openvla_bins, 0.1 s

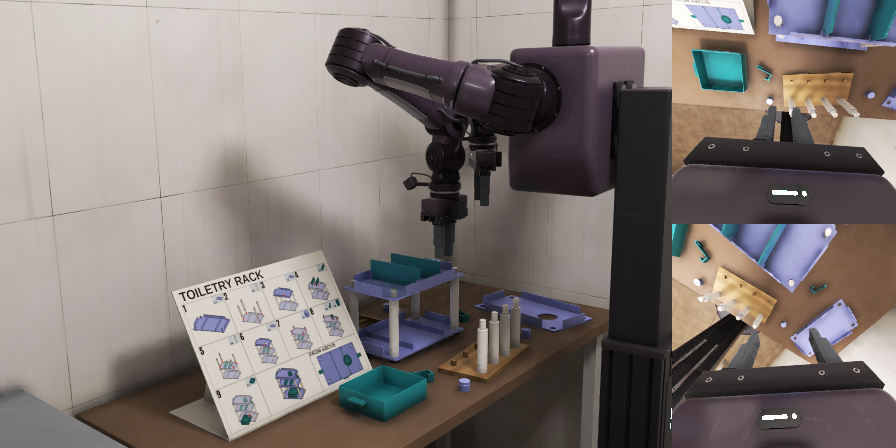R 355 -64 1879, 2 98 20, 1 -20 98, 72. L 235 60 1679, 1 98 18, 68 -14 72, 22. Base. Camera 685, -3 -98 -20

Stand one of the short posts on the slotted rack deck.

128 128 128 128 128 128 166 133 135 127 128 126 128 115 128 128 128
